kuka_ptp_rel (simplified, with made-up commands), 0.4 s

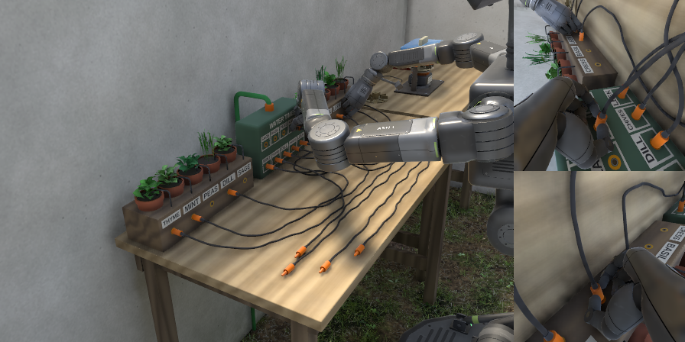R joints 96 54 -107 57 124 -47 -126, 657 -448 836, 67 -27 -69, -7 90 -42, 5, tips 21 31 107, 19 58 108, 7 45 63, -11 43 56, -22 42 51. L joints 83 14 -75 72 68 -48 -52, 657 -54 906, 67 2 -74, 6 99 9, 5, tips 20 -32 106, 19 -60 108, 6 -45 62, -11 -43 56, -22 -42 51. Torso joints 228. Base. Camera -141 1270 1524, 53 -73 -44, -83 -56 -6

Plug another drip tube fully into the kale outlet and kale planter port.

R: PTP_REL {A1 0.08, A2 0.11, A3 -0.05, A4 0.19, A5 -0.06, A6 0.06, A7 0.08}
R: GRIP(10.1)
R: SET_thumb({thumb_x 0.2, thumb_y -2.7, thumb_z 0.1})
R: SET_index({index_x 0.0, index_y 2.4, index_z -0.5})
L: PTP_REL {A1 0.00, A2 0.13, A3 -0.01, A4 0.27, A5 -0.11, A6 -0.04, A7 0.19}
L: GRIP(10.5)
L: SET_thumb({thumb_x 0.0, thumb_y 2.3, thumb_z 0.0})
L: SET_index({index_x -0.8, index_y -2.5, index_z 0.0})
